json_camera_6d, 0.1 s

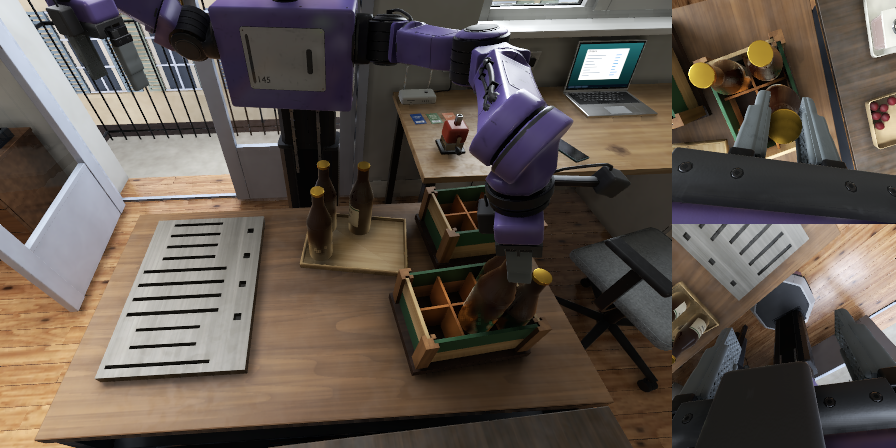R -390 -265 582, 0 66 75, -90 -32 28, 94. L 262 58 465, 35 70 61, -36 71 -61, 28. Base. Camera 669, 0 -66 -75
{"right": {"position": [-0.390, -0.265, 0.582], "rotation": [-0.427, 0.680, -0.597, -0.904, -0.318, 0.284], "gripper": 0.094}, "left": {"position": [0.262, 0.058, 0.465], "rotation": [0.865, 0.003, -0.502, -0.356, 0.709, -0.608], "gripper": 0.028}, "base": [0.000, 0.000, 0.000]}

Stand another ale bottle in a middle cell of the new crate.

{"right": {"position": [-0.390, -0.266, 0.582], "rotation": [-0.426, 0.679, -0.597, -0.904, -0.317, 0.285], "gripper": 0.094}, "left": {"position": [0.261, 0.061, 0.470], "rotation": [0.864, 0.003, -0.503, -0.356, 0.709, -0.609], "gripper": 0.000}, "base": [0.000, 0.000, 0.000]}
